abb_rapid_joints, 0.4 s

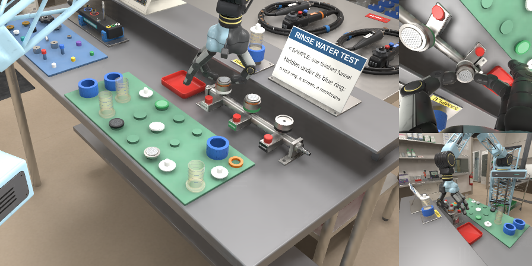R joints 29 57 24 77 -23 50 -103, 848 -196 947, 3 3 -100, -23 97 2, 34, tips 0 -30 158, 30 100 173, 0 27 160, -30 100 174. Torso joints 597. Camera -231 -595 1626, 73 32 -60, 42 -91 4
MoveAbsJ [28.9,56.7,24.1,76.9,-23.4,50.0,-103.1], vmax, fine, tool0;
g_MoveTo 34.3;
Set_thumb [0.0,-30.4,158.0];
Set_index [30.3,100.4,173.3];
Set_middle [0.0,27.2,160.1];
Set_ring [-30.3,99.8,173.9];
Set_torso [596.5];

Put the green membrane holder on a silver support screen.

MoveAbsJ [29.0,56.2,24.3,77.1,-23.3,50.3,-103.1], vmax, fine, tool0;
g_MoveTo 41.3;
Set_thumb [0.0,-32.9,158.0];
Set_index [30.3,116.7,163.2];
Set_middle [0.0,31.3,160.1];
Set_ring [-30.3,117.8,162.3];
